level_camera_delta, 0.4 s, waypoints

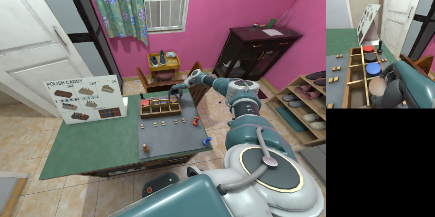R 74 613 510, -25 86 -45, -89 -2 45, 31, tips 15 15 124, 15 78 125, 6 45 63, -10 43 56, -22 42 51. Base. Head -22 55. Camera 701, 0 82 57, 100 0 0

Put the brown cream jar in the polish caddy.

R500503500500509500485t501514498i501486498m500500500r500500500l500500500 B500500500 E501500
